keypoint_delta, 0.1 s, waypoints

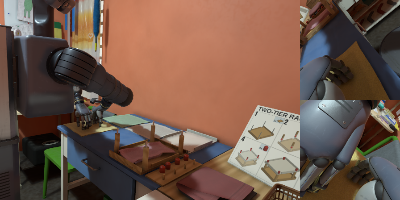R -305 414 1320, 0 100 0, -69 -1 72, 50, tips 14 14 124, 21 79 125, 4 79 125, -13 80 122, -28 82 109. L -383 415 1243, 0 100 0, -69 0 72, 50, tips 15 -14 124, 21 -79 125, 4 -79 125, -13 -79 121, -28 -82 109. Base. Camera 432, 1 18 98, 100 -7 0

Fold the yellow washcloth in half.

R500504500489499513511499489t501505500i500496500m500496500r500496500l500497500 L500503500512500488487500513t500496500i500505500m500505500r500505500l500505500 B500500500
